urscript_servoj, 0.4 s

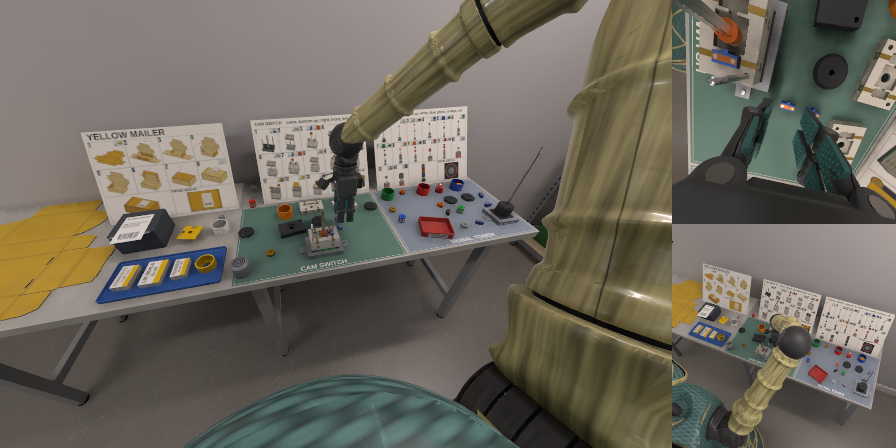R joints 152 25 14 117 -41 -46 132, 645 -255 69, 0 1 -100, 99 -17 0, 38. Torso joints 422. Base. Camera 129 -31 518, 70 -27 -66, -36 -93 0
servoj([2.6528, 0.4372, 0.2449, 2.0482, -0.7091, -0.8047, 2.3010])
rq_move(168)
set_torso([0.422])
set_base([0.000, 0.000, 0.0000])

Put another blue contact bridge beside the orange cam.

servoj([2.6096, 0.4254, 0.2305, 2.0559, -0.7319, -0.7484, 2.3060])
rq_move(184)
set_torso([0.421])
set_base([0.000, 0.000, -0.0001])
